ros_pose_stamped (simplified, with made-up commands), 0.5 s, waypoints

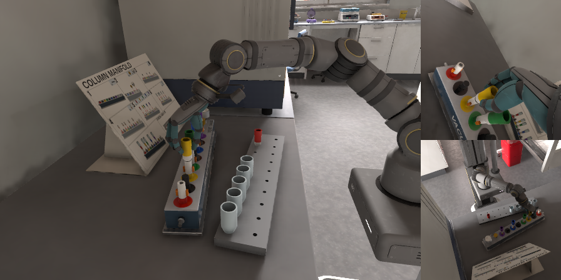R 606 154 139, 1 2 -100, 86 51 2, 18, tips 12 24 105, 21 54 105, 6 54 105. Base. Camera 431 689 431, 19 -87 -44, -98 -20 -4
pose: {position: {x: 0.6060, y: 0.1545, z: 0.1390}, orientation: {x: -0.494, y: -0.869, z: -0.011, w: 0.002}}
gripper: {position: 0.0182}
thumb: {thumb_x: 0.0117, thumb_y: 0.0235, thumb_z: 0.1047}
index: {index_x: 0.0205, index_y: 0.0545, index_z: 0.1053}
middle: {middle_x: 0.0057, middle_y: 0.0541, middle_z: 0.1054}
base: {forward: 0.0000, left: 0.0000, turn_left: 0.000}

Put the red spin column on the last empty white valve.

pose: {position: {x: 0.5786, y: 0.1072, z: 0.1893}, orientation: {x: -0.510, y: -0.860, z: -0.012, w: 0.002}}
gripper: {position: 0.0453}
thumb: {thumb_x: 0.0127, thumb_y: 0.0106, thumb_z: 0.1047}
index: {index_x: 0.0205, index_y: 0.0684, index_z: 0.1054}
middle: {middle_x: 0.0058, middle_y: 0.0681, middle_z: 0.1054}
base: {forward: 0.0001, left: 0.0001, turn_left: 0.000}
